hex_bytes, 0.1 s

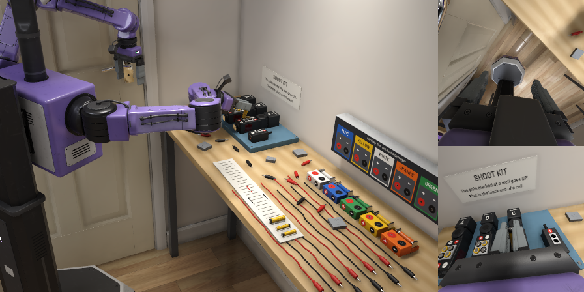R 114 702 1617, 84 36 40, 43 0 -90, 13. L -321 597 1614, 0 100 0, 81 0 -58, 94. Base. Camera 823, 1 48 88, 100 -1 0

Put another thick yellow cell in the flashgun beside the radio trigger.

7FF8008087F78527E8FFF800800800800800800000800800800
